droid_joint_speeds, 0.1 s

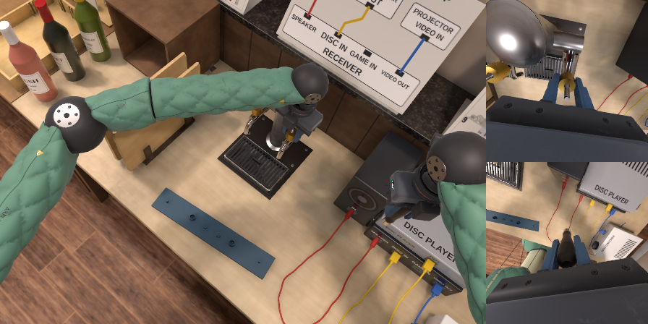R joints -35 106 63 107 111 -111 -156, 603 -536 392, 0 0 -100, 17 -99 0, 26. L joints 102 -7 -93 59 -78 92 -142, 838 -308 195, 0 0 -100, -47 -89 0, 28. Torso joints 573. Base. Camera 269 -274 1073, 45 7 -89, 27 -96 6

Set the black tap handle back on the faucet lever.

[0.00, 0.00, 0.00, 0.00, 0.00, 0.00, 0.00, 1.00, 0.00, 0.00, 0.00, 0.00, 0.00, 0.00, 0.00, 0.60, 0.000, 0.000, 0.000, 0.00]
